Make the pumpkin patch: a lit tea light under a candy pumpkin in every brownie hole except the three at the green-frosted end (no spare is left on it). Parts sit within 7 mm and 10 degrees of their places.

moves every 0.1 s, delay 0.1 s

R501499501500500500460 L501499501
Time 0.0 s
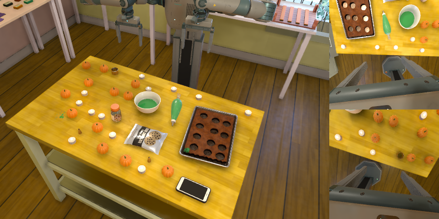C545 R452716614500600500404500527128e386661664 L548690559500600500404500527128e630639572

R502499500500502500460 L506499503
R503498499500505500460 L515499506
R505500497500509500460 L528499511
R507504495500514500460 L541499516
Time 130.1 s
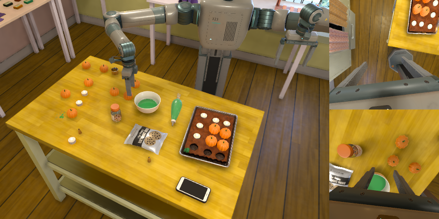C545 R457744537500600500515500599070e430678615 L662690526500600500401500514128e739648557

B498499481
hold
hold
hold
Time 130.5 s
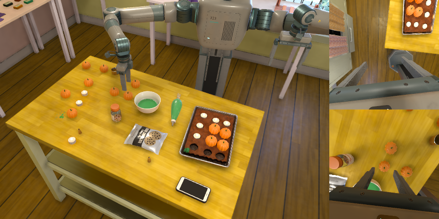C545 R452744545500600500520500598070e428678627 L656690524500600500402500519128e733648549

hold
hold
R500509502
R501520503
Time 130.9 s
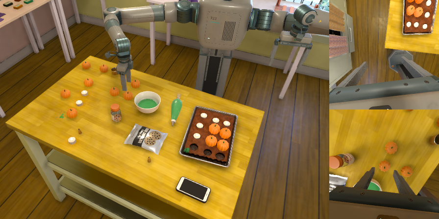C545 R452744545500600500520500598070e428678627 L656690524500600500402500519128e733648549

R501534503
R502542503
R501542502
R501538502
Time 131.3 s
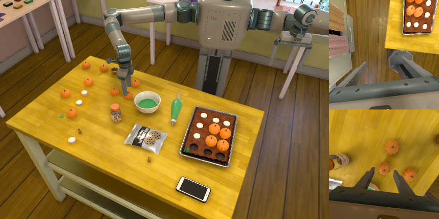C545 R452755546500600500520500598070e428681627 L656690524500600500402500519128e733648549

R500527502
R501518501
R501509501
hold
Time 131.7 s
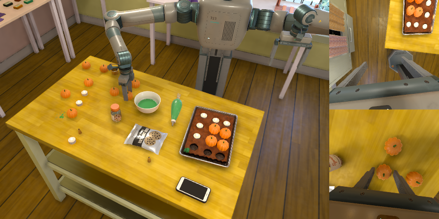C545 R452765546500600500520500598070e429684627 L656690524500600500402500519128e733648549

hold
R500499501500500500482
hold
hold
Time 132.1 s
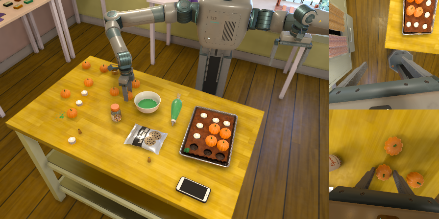C545 R452765546500600500520500598057e429684627 L656690524500600500402500519128e733648549

R501499500
R501498500
R501490501
R502479501
R505464499
R510453497
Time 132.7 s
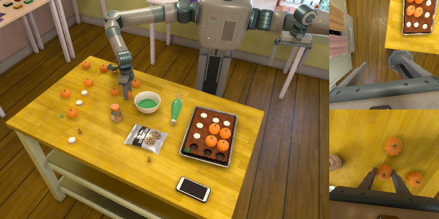C545 R452763546500600500520500598057e429683627 L656690524500600500402500519128e733648549

R520444493
R530442490e502487477
R542446485
R551453482
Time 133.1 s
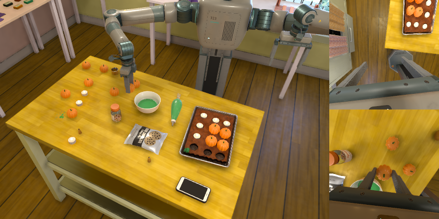C545 R458746544500600499520501598057e429680624 L656690524500600500402500519128e733648549

R558463479
R562470477
R565478476
R567484475
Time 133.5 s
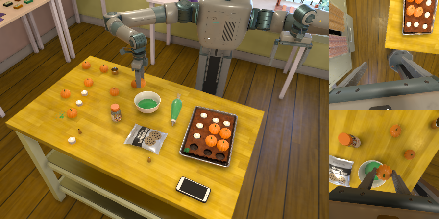C545 R476733537500600500520500598057e432678609 L656690524500600500402500519128e733648549

R568490475
R568494475e530499439
R569497474e534499439
R569500474
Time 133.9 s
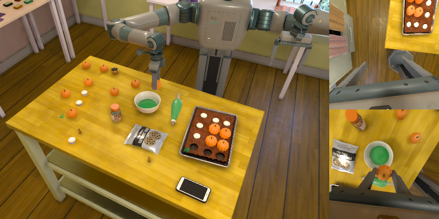C545 R498729528500600500520500598057e440678588 L656690524500600500402500519128e733648549

R569504475
R568505475
R568508475
R568510475
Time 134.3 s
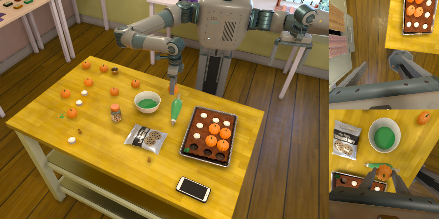C545 R521730519500600500520500598057e454678569 L656690524500600500402500519128e733648549

R567512475
R567513475
R566515475
R566516475
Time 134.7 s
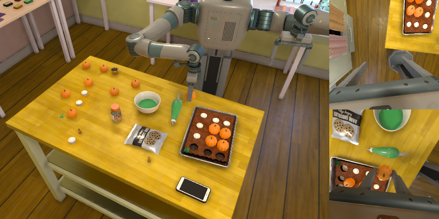C545 R544733510500600501520500598057e472680552 L656690524500600500402500519128e733648549

R565518475
R565519476
R564522476
R562523476
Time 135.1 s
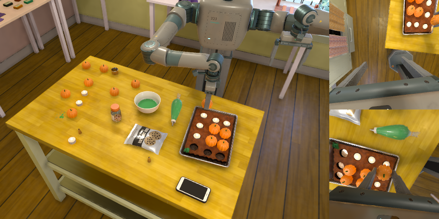C545 R566740502500600501520499598057e492683541 L657690524500600500402500519128e733648549

R557525478
R550525481
R537524486
R525520491
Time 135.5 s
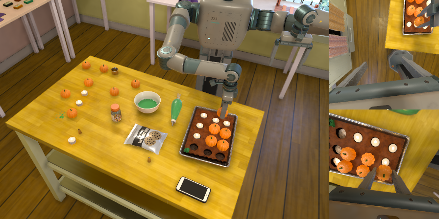C545 R586748494499600501520499598057e512687535 L657690524500600500402500519128e733648549

R512513496
R505506499
hold
hold
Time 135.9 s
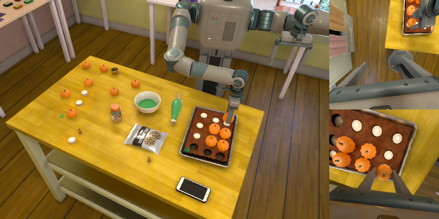C545 R593754492500600500520500598057e519690534 L657690524500600500402500519128e733648549

hold
hold
hold
R498499501
R497499502
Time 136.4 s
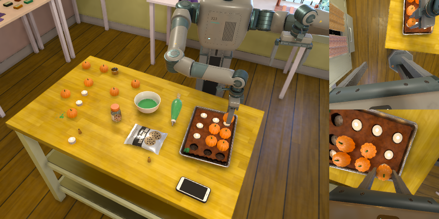C545 R593754492500600500520500598057e519690534 L657690524500600500402500519128e733648549

hold
hold
hold
hold
R499506501
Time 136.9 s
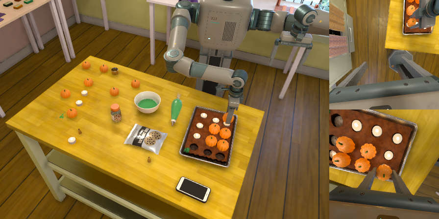C545 R592754492500600500520500598057e518690534 L657690524500600500402500519128e733648549

R498513500
R498517500
R499515501
R499511501
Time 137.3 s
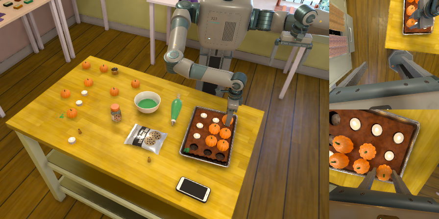C545 R592758491500600500520500598057e518692534 L657690524500600500402500519128e733648549

R499507501
R499504501
R499502501500500500510
R499500502500500500509
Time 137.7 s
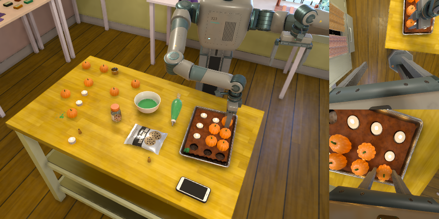C545 R592761491500600500520500598060e518694535 L657690524500600500402500519128e733648549

R500498502
R500490502
R498481502
R491470506
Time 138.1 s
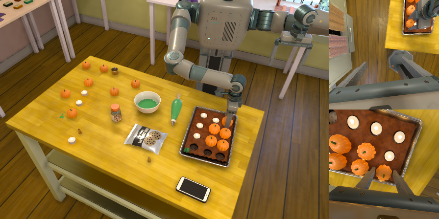C545 R592760492500600500520500598066e519693535 L657690524500600500402500519128e733648549

R482465512500500500505
R467468522
R455474530
R445481535
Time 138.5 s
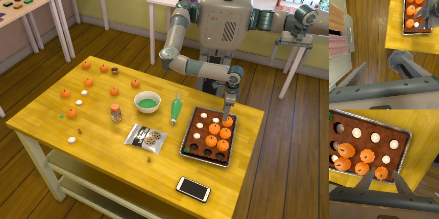C545 R586749496500600500520500598066e512688535 L657690524500600500402500519128e733648549

R442485538
R441489538
R441491539
R441493540
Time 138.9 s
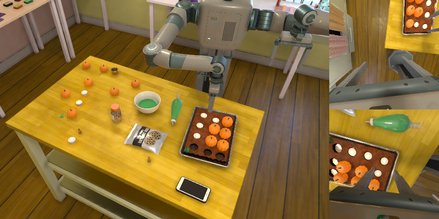C545 R567744507500600499520501598071e492686541 L656690524500600500402500519128e733648549

R440494540
R440496540
R440496539
R440497539
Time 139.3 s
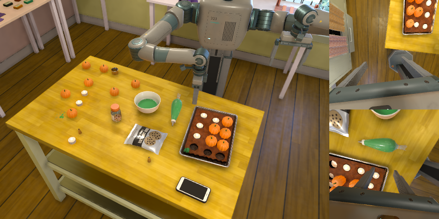C545 R547743520500600499520501598071e472686553 L657690524500600500402500519128e733648549

R440498539
R441499540
R441499540
R441499539e456494561
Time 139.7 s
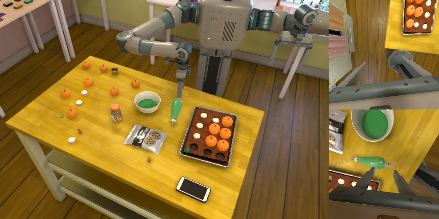C545 R527742532500600499520500598071e454686569 L656690524500600500402500519128e733648549

R441500539e458491565
R441501539
R441502539
R442503538
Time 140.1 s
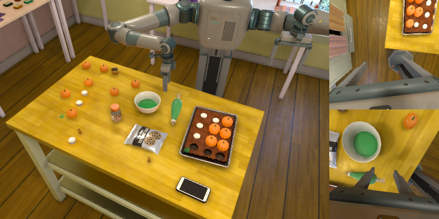C545 R507742545500600500520500598071e439683591 L656690524500600500402500519128e733649549

R442504539
R442505539
R442505538
R442507538
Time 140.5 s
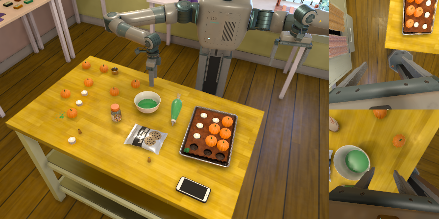C545 R488744557500600500520500598071e430681616 L656690524500600500402500519128e733649549

R443509537
R447513535
R453515531
R465516524
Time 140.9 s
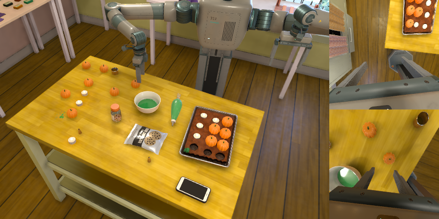C545 R469748569501600500520500598071e428677641 L656690524500600500402500519128e733649549

R477516516
R488511508
R495506504
hold
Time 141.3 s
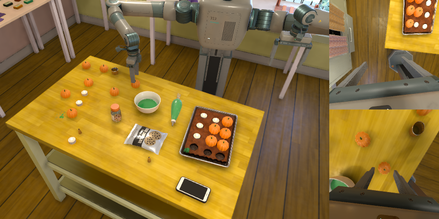C545 R461753574500600500520500598071e428674651 L656690524500600500402500519128e733649549

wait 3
R501499501
R503499501
hold
hold
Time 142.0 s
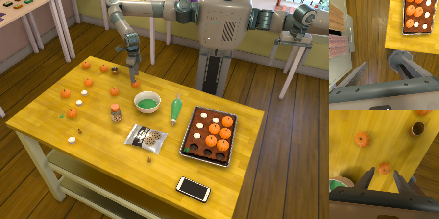C545 R461753574500600500520500598071e428674652 L656690524500600500402500519128e733649549

hold
hold
R501509501
R501519501
R501527501
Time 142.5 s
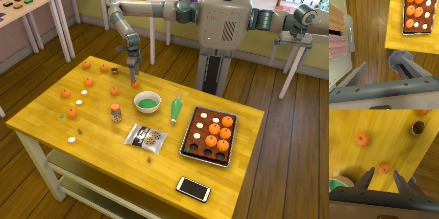C545 R461754574500600500520500598071e428674652 L656690524500600500402500519128e733649549

R501529501
R500524501
R500517501
R500509501
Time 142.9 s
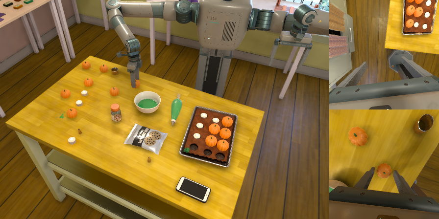C545 R461763574500600500520500598071e428676650 L656690524500600500402500519128e733649549

hold
hold
R501499501499499500482
hold
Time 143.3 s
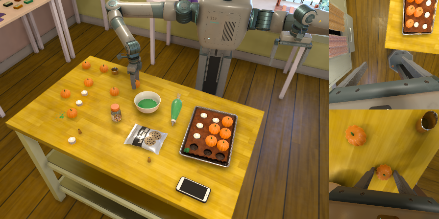C545 R461765574500600500520500598071e428677649 L656690524500600500402500519128e733649549

hold
R501499500500500500500
R501498500
R502490500500500500496
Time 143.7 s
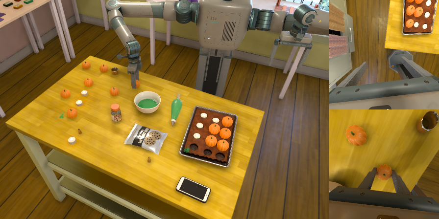C545 R461765574500600500519500598057e428677650 L656690524500600500402500519128e733649549

R505481499
R516472494
R529468487
R543469480e498507457
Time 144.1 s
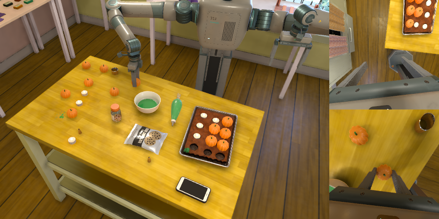C545 R463761573500600499519501598057e428676649 L656690524500600500402500519128e733649549

R553472474
R559477470
R562481469
R563485468
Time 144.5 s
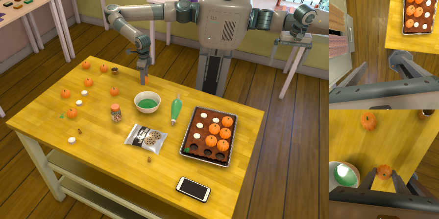C545 R479751565500600500519500598057e428679633 L656690524500600500402500519128e733648549

R563487466e518510417
R563489466e524510417
R563490464e529508418
R562492464e536508420
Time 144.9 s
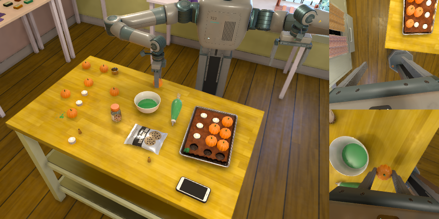C545 R500747554500600500519500598057e433683606 L656690524500600500402500519128e733648549

R562494463e541507423
R561495463e544506428
R561496461e548505432
R560497461e551505437
